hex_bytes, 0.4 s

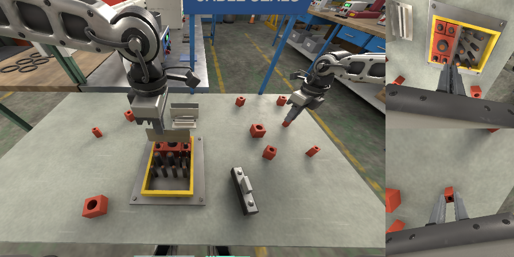R 388 373 385, 0 100 0, 90 0 43, 17. L -87 267 235, -3 100 1, -2 1 -100, 3. Base. Head 0 49. Camera 420, 0 75 66, 100 0 0

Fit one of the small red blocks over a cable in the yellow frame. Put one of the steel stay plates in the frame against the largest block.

800800800800800800EAD7F784884E800800800FFC800800800800800
